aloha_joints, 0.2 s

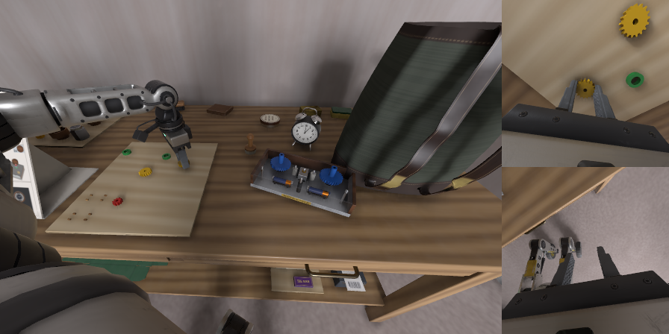R joints 129 73 -109 124 110 -99 42, 329 -290 946, 0 0 -100, 16 -99 0, 44. L joints 98 77 -104 96 -89 83 -8, 412 435 809, 0 0 -100, 45 90 0, 31. Torso joints 290. Base. Head 27 41. Camera 115 38 1171, 67 34 -66, 45 -89 0
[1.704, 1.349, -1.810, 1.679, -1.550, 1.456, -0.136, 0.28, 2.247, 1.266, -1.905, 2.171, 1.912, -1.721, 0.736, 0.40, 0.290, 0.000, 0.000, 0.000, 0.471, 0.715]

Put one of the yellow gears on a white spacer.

[1.763, 1.342, -1.754, 1.685, -1.524, 1.567, -0.126, 0.23, 2.247, 1.266, -1.906, 2.171, 1.912, -1.721, 0.736, 0.40, 0.290, 0.000, 0.000, 0.000, 0.469, 0.715]
